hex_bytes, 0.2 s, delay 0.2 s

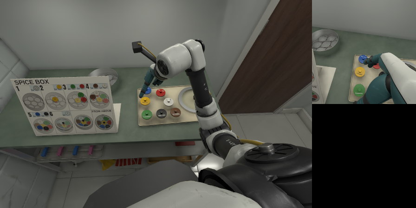R -43 423 393, -48 87 -10, 17 21 96, 96, tips 15 -12 123, 24 105 124, 6 106 125, -10 40 66, -22 39 60. Base. Camera 698, 0 81 58, 100 0 0

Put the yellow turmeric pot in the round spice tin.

87C84C80184D981A03000800800800800800800800800800800800800800800800800800800
